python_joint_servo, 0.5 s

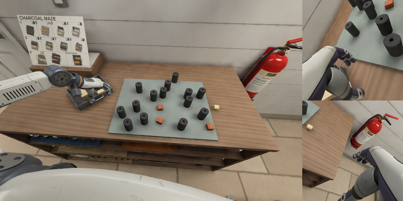R joints -28 60 64 120 77 -93 3, 360 -517 262, 0 0 -100, 100 0 0, 96, tips 15 -12 123, 21 106 124, 4 106 125, -13 107 122, -28 104 102. L joints 35 84 -49 113 87 -43 -12, 472 364 105, 0 1 -100, -81 58 0, 65, tips 15 -7 125, 24 -87 126, 7 -87 125, -10 -40 66, -21 -39 59. Torso joints 666. Base. Head 12 52. Camera 123 15 601, 60 13 -79, 21 -98 0
right.servo_j([-0.482, 1.047, 1.110, 2.100, 1.349, -1.620, 0.051])
right.gripper.move(0.096)
right.move_thumb(0.015, -0.012, 0.123)
right.move_index(0.021, 0.106, 0.124)
right.move_middle(0.004, 0.106, 0.125)
right.move_ring(-0.013, 0.107, 0.122)
right.move_little(-0.028, 0.104, 0.102)
left.servo_j([0.609, 1.473, -0.854, 1.967, 1.513, -0.745, -0.204])
left.gripper.move(0.065)
left.move_thumb(0.015, -0.007, 0.125)
left.move_index(0.024, -0.087, 0.126)
left.move_middle(0.007, -0.087, 0.125)
left.move_ring(-0.010, -0.040, 0.066)
left.move_little(-0.021, -0.039, 0.059)
torso.move(0.666)
base.move(0.000, 0.000, 0.000)
head.move(0.208, 0.909)

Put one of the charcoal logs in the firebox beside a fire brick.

right.servo_j([-0.481, 1.048, 1.110, 2.100, 1.350, -1.621, 0.052])
left.servo_j([0.668, 1.360, -0.934, 2.245, 1.110, -0.855, 0.291])
left.gripper.move(0.066)
